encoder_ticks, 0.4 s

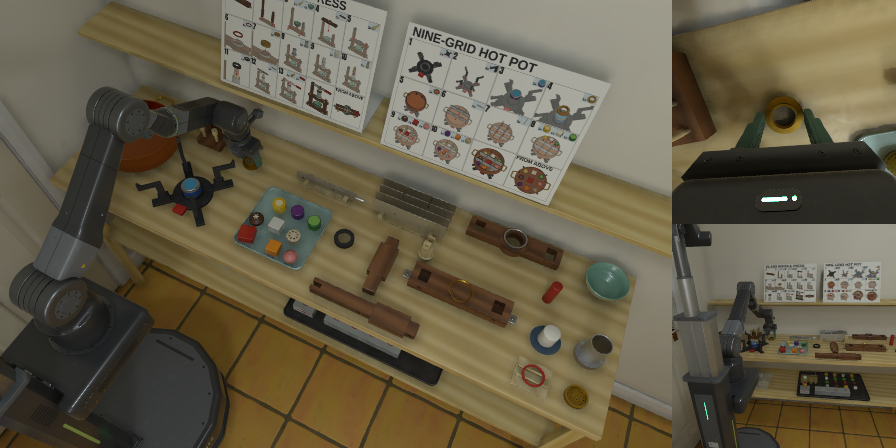R joints 1 63 59 -1 48 6, 737 -83 24, 17 -2 -99, -11 -99 0, 56. Torso joints 441. Base. Camera -99 -805 1336, 48 24 -85, 45 -89 0
2062,2767,2723,2034,2589,2115,56,441,0,0,2048

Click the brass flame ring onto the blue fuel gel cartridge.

2062,2767,2721,2034,2592,2115,0,441,0,0,2048
